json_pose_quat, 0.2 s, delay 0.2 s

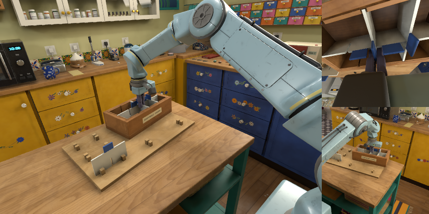R 715 -21 953, 0 0 -100, 23 -97 0, 3. Base. Camera 102 328 1279, 72 -53 -44, -61 -79 -5
{"arm": {"position": [0.715, -0.021, 0.953], "rotation": [0.002, 0.993, 0.117, 0.002], "gripper": 0.003}, "base": [0.000, 0.000, 0.000]}

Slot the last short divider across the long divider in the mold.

{"arm": {"position": [0.716, -0.021, 0.954], "rotation": [0.002, 0.993, 0.117, 0.001], "gripper": 0.018}}
